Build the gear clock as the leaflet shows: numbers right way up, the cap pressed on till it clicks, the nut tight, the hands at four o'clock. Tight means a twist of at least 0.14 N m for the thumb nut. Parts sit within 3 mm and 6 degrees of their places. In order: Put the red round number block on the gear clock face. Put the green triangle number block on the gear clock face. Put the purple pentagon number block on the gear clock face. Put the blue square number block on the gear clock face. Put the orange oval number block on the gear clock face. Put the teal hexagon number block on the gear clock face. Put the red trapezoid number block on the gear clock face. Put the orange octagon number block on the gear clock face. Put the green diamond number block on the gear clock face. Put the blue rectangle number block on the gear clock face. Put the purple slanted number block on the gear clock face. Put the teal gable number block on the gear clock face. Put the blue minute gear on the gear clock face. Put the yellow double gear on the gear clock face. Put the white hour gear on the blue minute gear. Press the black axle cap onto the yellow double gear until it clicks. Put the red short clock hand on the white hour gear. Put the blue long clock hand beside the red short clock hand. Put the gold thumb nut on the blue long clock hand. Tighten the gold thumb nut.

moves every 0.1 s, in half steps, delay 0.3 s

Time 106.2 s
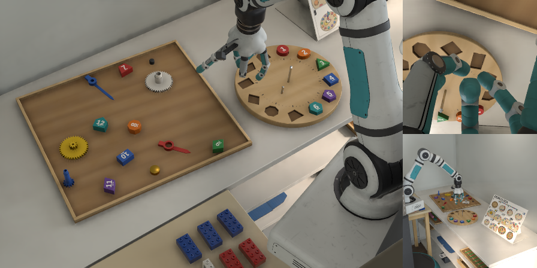C552 R533795540499600502521499598019t500487642i613464629m511515647r512483599l461488653e572668469

R453498511500536502500t500501499l508502498
R455500511500536502500l508503497
R455500511500534502500l508503497
R453500513500534502500l508503497
R453500513500536502500l508502497
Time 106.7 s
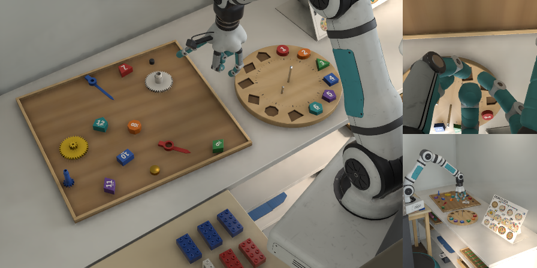C552 R520795544498600502553499585018t500489639i613464629m511515647r512483594l474491650e566672473

R453498511500536504500l508502496
R455498511502536504500l508502496
R455500513502534502500l507503496
R453500513500534502500l507503496
R453500511500534502500l507503496
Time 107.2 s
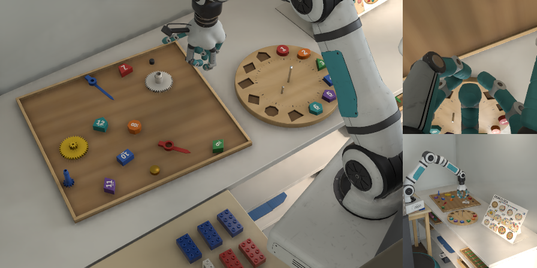C552 R506795547497600503578500562018t500489639i613464629m511515647r512483593l486495645e559677476

R453498511500534504500l507502495
R455498511500534504500l507502495
R455500513500532502500t500499501l507501495
R453500513500532502500t500498503l507501495
R453500511500532504500t500496504
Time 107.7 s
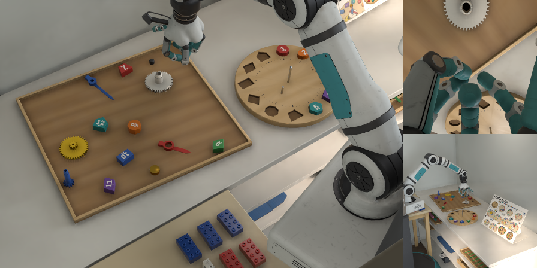C552 R492796551496600504595502530017t500490639i613464629m511515647r512483593l491498641e552684479

R455500511500530504500t500496504l507501495
R455502511500530502500t500497503l507501495
R455502513500530502500l507501495
R455504513500528502500l507502495
R455506511500526502500l506502494
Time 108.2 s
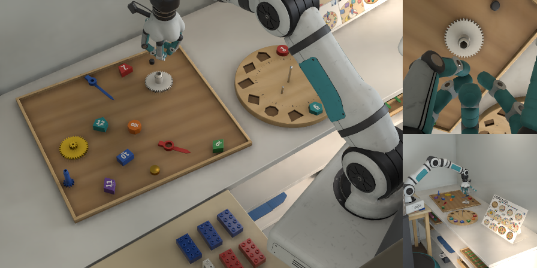C552 R480796554496600504600504504020t500486643i613464629m511515647r512483593l497500637e545693482

R459508510502524504500l506502494
R463508510502520504500l506502494
R469508510500518502500l506502494
R473512508500516502500l505502494
R478514505500512502500l505502494
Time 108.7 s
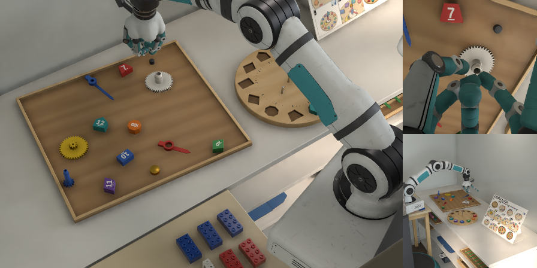C552 R467798558495600505598506479020t500485644i613464629m511515647r512483593l506502628e539704485

R484514503500510502500l505501494
R492514504500508502500l505501493
R498512502500506500500l505501493
R500508500500504500500l505501493
Rl504502493
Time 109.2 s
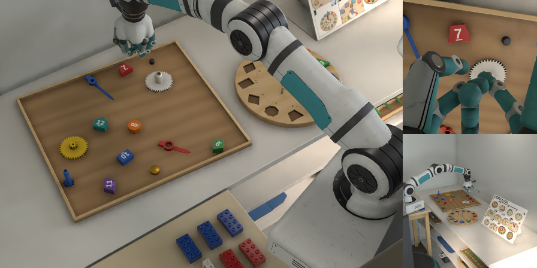C552 R461803559495600505594507468020t500485644i613464629m511515647r513483592l514504620e535713487

Rl504502493
Rl504502493
hold
Rl504501493
R504496500
R506496500
Rl504502493
hold
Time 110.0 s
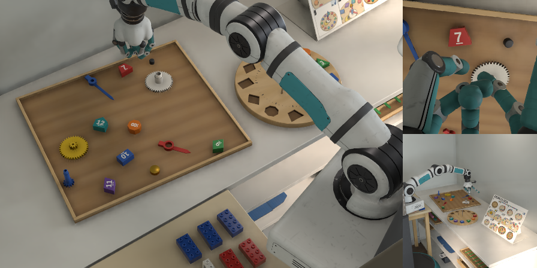C552 R461804560495600505594507466021t500485644i613464629m511515647r513483590l516505616e535714487

hold
R483510517508500508500
R464526536513500515500
R464544536511500511500
R472558528
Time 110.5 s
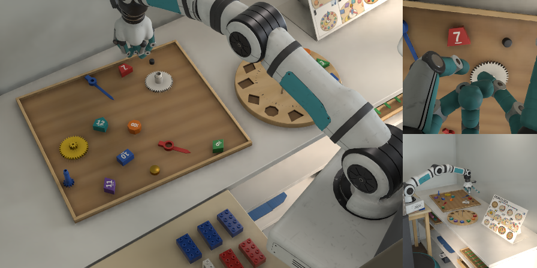C552 R459805562491599509594512467021t500485644i613464629m511515647r513482589l516505615e535715487

R485556515504500502500
R498546504502500502500
R502522498
R504508496
R501498486498500500500
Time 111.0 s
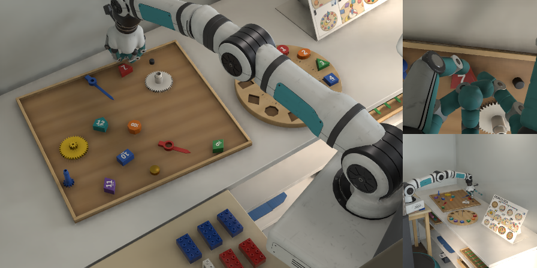C552 R453819568488598513593516467021t500485644i613464629m511515647r513482589l516505615e532732490

R502498472496500498500
R500498462496500496500
R501496456496500496500
R499498450494500496500
R499498448492500496500
